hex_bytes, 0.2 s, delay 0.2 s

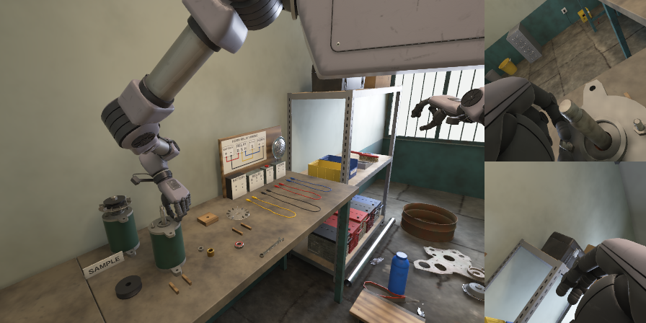R 592 128 793, -7 65 76, -6 -76 64, 36, tips 15 22 124, 23 73 126, 5 73 125, -11 40 66, -27 38 59. L -248 404 704, 0 100 0, -80 0 60, 4, tips 15 -33 108, 22 -60 110, 5 -44 74, -11 -40 66, -27 -37 59. Base. Camera 556, -2 29 96, 100 6 0

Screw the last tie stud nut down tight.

8008008008008008009F5800800800800800800800800800800800800800800800800800800800800800FFF8057EF7EB80281C7E9800800800800800800800800800800800800
